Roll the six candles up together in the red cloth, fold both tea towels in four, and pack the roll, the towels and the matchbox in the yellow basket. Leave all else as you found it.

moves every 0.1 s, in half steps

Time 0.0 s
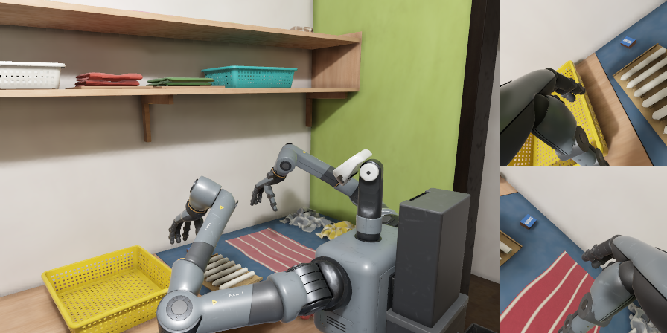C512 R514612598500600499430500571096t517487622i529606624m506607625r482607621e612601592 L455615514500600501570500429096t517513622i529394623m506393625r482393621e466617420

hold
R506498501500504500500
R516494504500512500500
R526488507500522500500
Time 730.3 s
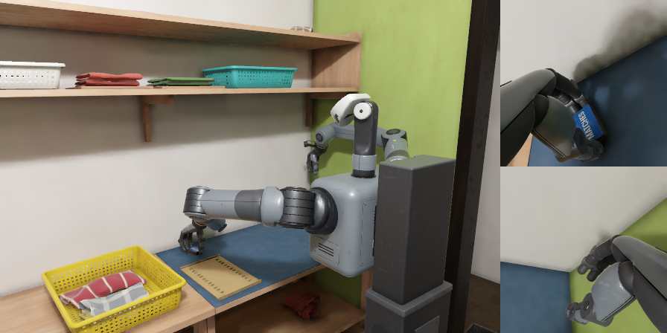C512 R577598692500600500484500599045t517516624i526578624m506578625r485578621e643550603 L439661606500600500579500439051t517490624i526422625m506423625r485427621e465580505

Lt500491499m500502499
Li500503499m500504499r500501500
Li500504500
Lt501494500r500501500
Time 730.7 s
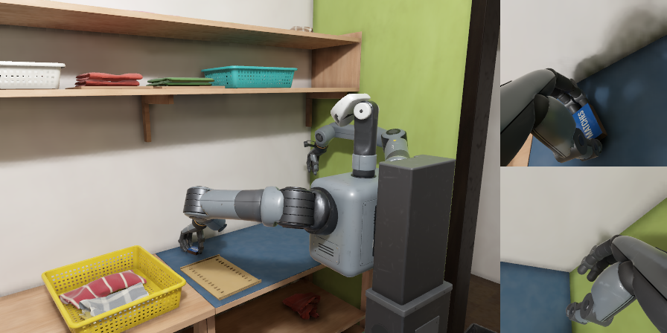C512 R577598692500600500484500599045t517516624i526578624m506578625r485578621e643550603 L439661606500600500579500439049t517488623i526422624m506422625r485428621e465580505

hold
hold
hold
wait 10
L500498500
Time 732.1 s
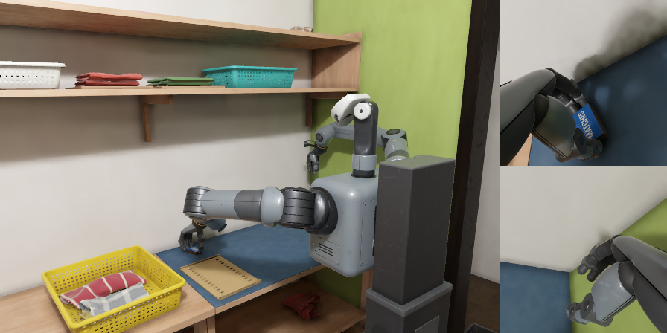C512 R577598692500600500484500599045t517516624i526578624m506578625r485578621e643550603 L439661606500600500579500438049t517488624i526422625m506423625r485429621e465580505

L500494500
L501486498
L501480498
L500476496499502502500
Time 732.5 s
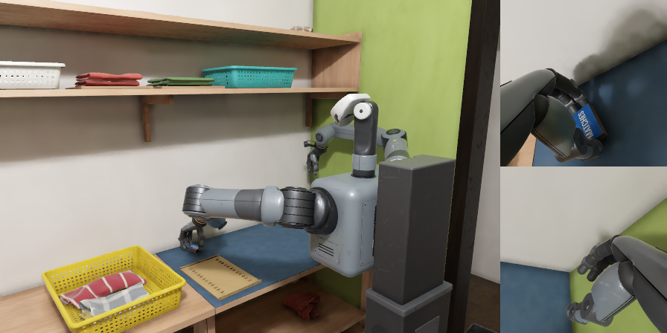C512 R577598692500600500484500599045t517516624i526578624m506578625r485578621e643550603 L439658606500600500579500438049t517488624i526422625m506423625r485429621e465579504

L498472495
L498466492
L498464487e494474483
L496464482e492472477
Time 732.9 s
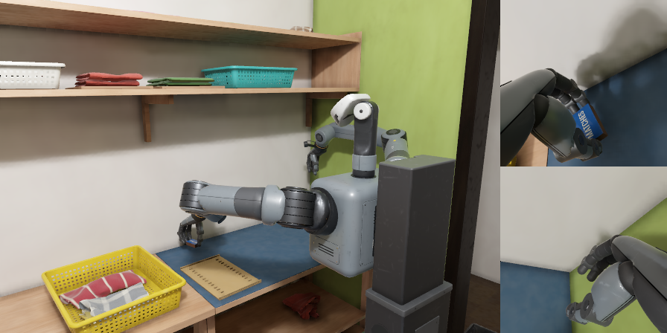C512 R577598692500600500484500599045t517516624i526578624m506578625r485578621e643550603 L439651603499600500578500438049t517488624i526422625m506423625r485429621e464575501

L494464478e492474473
L490464472
L489466466500502500500
L485464460
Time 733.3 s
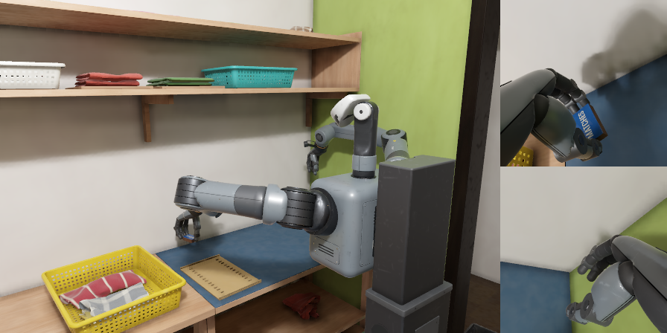C512 R577598692500600500484500599045t517516624i526578624m506578625r485578621e643551603 L437644598499600500578501437049t517488624i526422625m506423625r485429621e462570494

L484466455
L482466449498502499500
L480468445
L479470443501502498500
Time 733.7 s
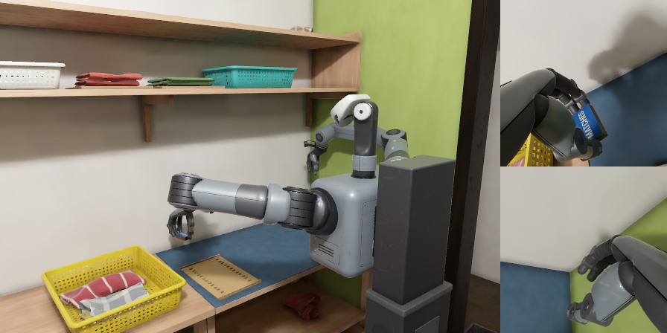C512 R577598692500600500484500599045t517516624i526578624m506578625r485578621e643551603 L433636587499600500577500436049t517488624i526422625m506423625r485429621e460565483

L477472437501504498500
L476474432
L476476432498502499500e509476439
L477480430e511478438
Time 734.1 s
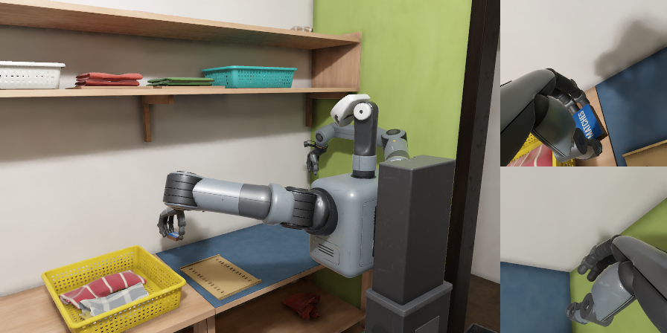C512 R577598692500600500484500599045t517516624i526578624m506578625r485578621e643551603 L427630571500600500575500434049t517488624i526422625m506423625r485429621e461561468

L476482427500504500500e515482435
L475486425
L473486424500502500500
L475490425498502499500
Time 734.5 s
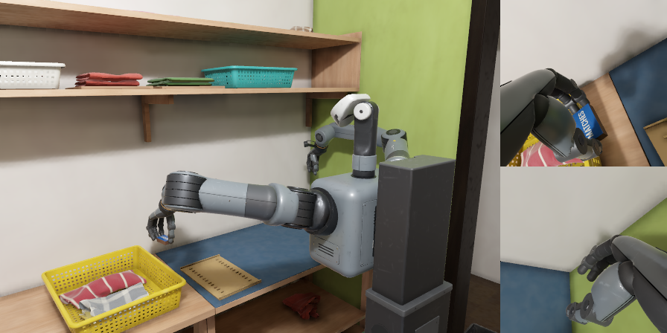C512 R577598692500600500484500599045t517516624i526578624m506578625r485578621e643550603 L422627556499600500574501433049t517488624i526422625m506423625r485429621e465557454

L475492425498504499500
L477496426
L477500426500504500500
L477504426
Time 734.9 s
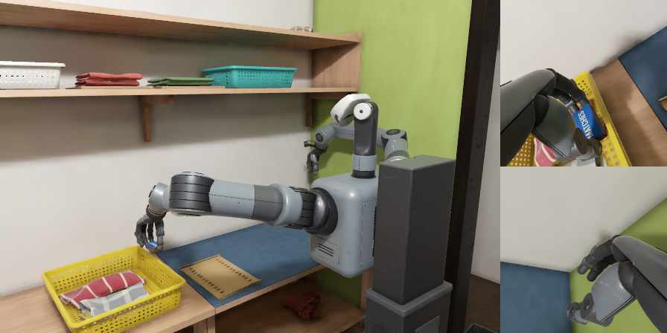C512 R577598692500600500484500599045t517516624i526578624m506578625r485578621e643550603 L416626538499600500572501431049t517488624i526422625m506423625r485429621e471555442

L478506428499502497500
L479510434499502497500
L482512438500504500500
L483516440
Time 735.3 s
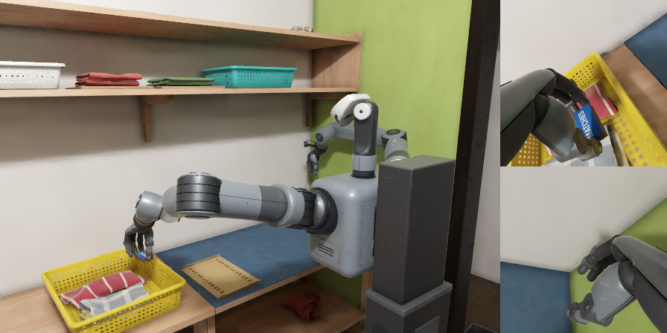C512 R577598692500600500484500599045t517516624i526578624m506578625r485578621e643550603 L411628523500600500570500429049t517488624i526422625m506423625r485429621e476554434

L482518445500502500500
L484524450
L486526456500502500500
L485528460
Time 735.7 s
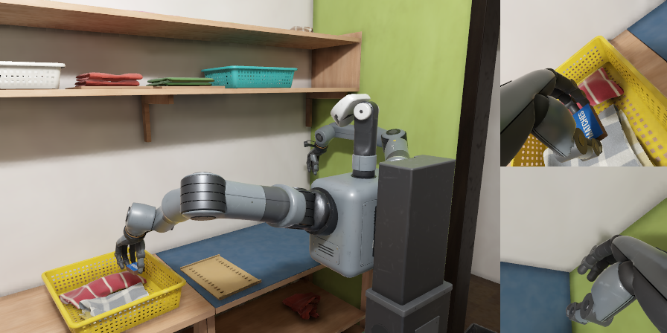C512 R577598692500600500484500599045t517516624i526578624m506578625r485578621e643550603 L408634512500600500569500428049t517488624i526422625m506423625r485429621e479553431

L489530466
L490530472500502500500
L491530475
L493528480
